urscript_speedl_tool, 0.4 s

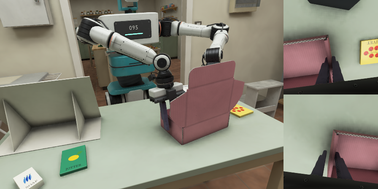R 92 382 587, 10 99 -11, 91 -4 42, 28. L 309 391 685, 6 99 -13, 91 0 42, 9. Base. Camera 1230, -3 38 93, 100 7 0

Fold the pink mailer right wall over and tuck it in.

speedl(in_tool([-0.001, -0.002, -0.002, 0.00, 0.00, 0.00]), a=5) # right
rq_move(255) # right
speedl(in_tool([0.000, 0.000, 0.000, 0.00, 0.00, 0.00]), a=5) # left
rq_move(254) # left
set_base([0.000, 0.000, 0.000])
